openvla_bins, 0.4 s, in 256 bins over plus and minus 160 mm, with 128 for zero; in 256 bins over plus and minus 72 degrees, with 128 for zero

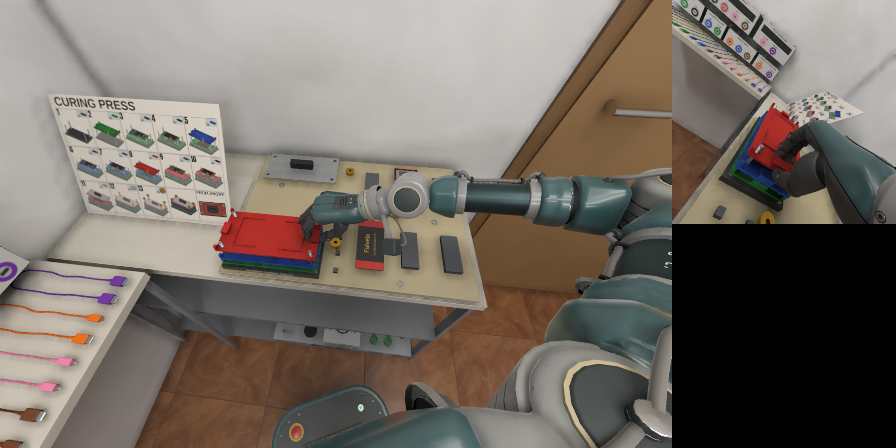R -43 26 574, -38 50 78, -92 -32 -24, 12, tips 15 33 124, 24 60 126, 6 60 126, -10 43 56, -22 42 51. Base. Head -17 53. Camera 575, 0 -59 -80

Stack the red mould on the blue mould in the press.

128 132 135 128 128 128 0 128 128 128 127 127 128 128 128 128 128 128 128 128 128 128 128 128 128 128 128
